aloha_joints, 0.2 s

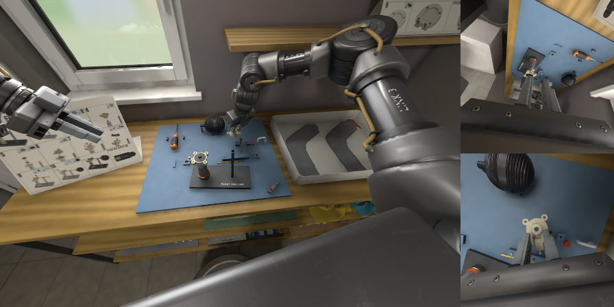R joints 108 24 -119 92 -58 1 -39, 634 -195 939, 29 7 -95, 29 -96 2, 23. L joints 121 51 -103 105 -62 40 69, 505 233 1127, 0 -56 -83, 100 0 0, 18. Torso joints 706. Base. Head -16 50. Camera 125 -21 1398, 62 -18 -76, -28 -96 0
[2.118, 0.887, -1.798, 1.831, -1.089, 0.692, 1.199, 0.16, 1.881, 0.422, -2.072, 1.598, -1.010, 0.026, -0.681, 0.20, 0.706, 0.000, 0.000, 0.000, -0.280, 0.865]

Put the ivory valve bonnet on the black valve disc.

[2.116, 0.888, -1.799, 1.832, -1.088, 0.690, 1.198, 0.16, 1.926, 0.459, -2.049, 1.730, -1.003, 0.060, -0.755, 0.14, 0.707, 0.000, 0.000, 0.000, -0.279, 0.865]
